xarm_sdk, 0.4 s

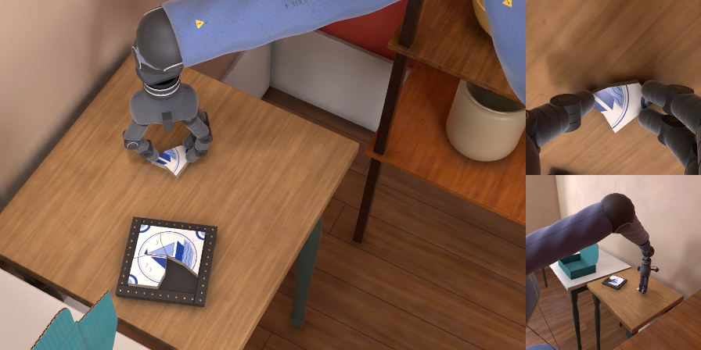R 845 114 32, 0 1 -100, -37 -93 -1, 44, tips 0 -30 177, 15 36 178, -15 37 178. Base. Camera 48 484 1311, 44 -32 -84, -56 -83 2
arm.set_servo_cartesian([845.0, 114.0, 31.8, -179.5, 0.4, -21.7])
arm.set_gripper_position(246)
arm.move_thumb(0.0, -29.9, 177.2)
arm.move_index(15.2, 36.4, 178.3)
arm.move_middle(-15.2, 36.9, 178.4)
base.move(0.0, 0.0, 0.0)

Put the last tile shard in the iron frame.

arm.set_servo_cartesian([838.4, 116.4, 48.8, -179.7, 0.5, -23.7])
arm.set_gripper_position(162)
arm.move_thumb(0.0, -11.1, 169.9)
arm.move_index(15.2, 20.1, 174.3)
arm.move_middle(-15.2, 20.7, 174.4)
